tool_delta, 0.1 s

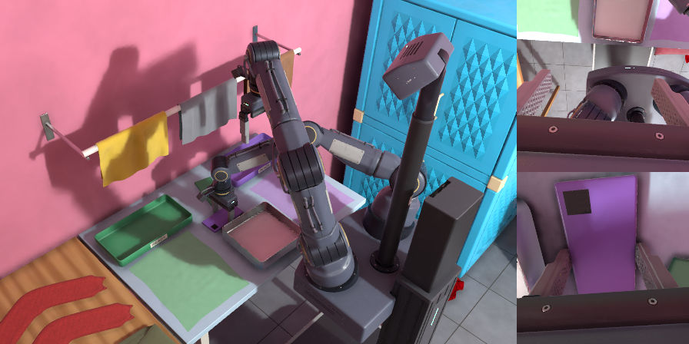R -106 1338 1328, 0 100 0, -72 0 70, 70. L 22 825 1150, 0 100 0, 72 0 69, 110. Base. Camera 1351, 1 65 76, 100 -2 0

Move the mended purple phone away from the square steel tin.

R500500500500500500494 L500500500500500500500 B500500500
